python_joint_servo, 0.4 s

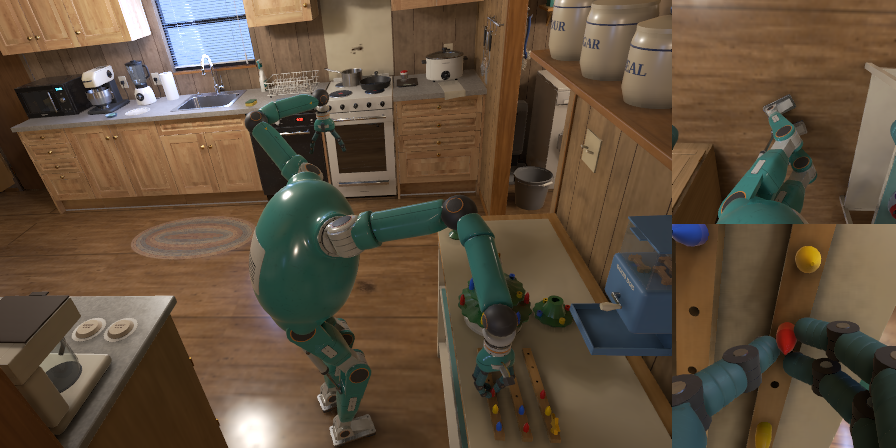R joints 122 56 124 89 67 64 -98, 259 -677 42, 0 0 -100, -98 18 0, 5, tips 0 -11 146, 12 14 147, -12 6 147. L joints 76 145 -54 111 -53 93 -32, 237 525 270, 0 0 -100, 89 -46 0, 126, tips 0 75 145, 12 -74 147, -12 -74 147. Torso joints 437. Base. Camera -233 -1244 1000, 22 82 -53, 94 -32 -12
right.servo_j([2.134, 0.971, 2.164, 1.552, 1.175, 1.109, -1.713])
right.gripper.move(0.005)
right.move_thumb(0.000, -0.011, 0.146)
right.move_index(0.012, 0.014, 0.147)
right.move_middle(-0.012, 0.006, 0.147)
left.servo_j([1.322, 2.539, -0.951, 1.940, -0.917, 1.620, -0.556])
left.gripper.move(0.126)
left.move_thumb(0.000, 0.075, 0.145)
left.move_index(0.012, -0.074, 0.147)
left.move_middle(-0.012, -0.074, 0.147)
torso.move(0.437)
base.move(0.000, 0.000, 0.000)

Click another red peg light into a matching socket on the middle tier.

right.servo_j([2.204, 0.932, 2.070, 1.583, 1.143, 1.171, -1.670])
right.gripper.move(0.000)
right.move_thumb(0.000, 0.002, 0.140)
right.move_index(0.012, 0.003, 0.142)
right.move_middle(-0.012, 0.000, 0.142)
left.servo_j([1.322, 2.539, -0.952, 1.939, -0.918, 1.619, -0.558])
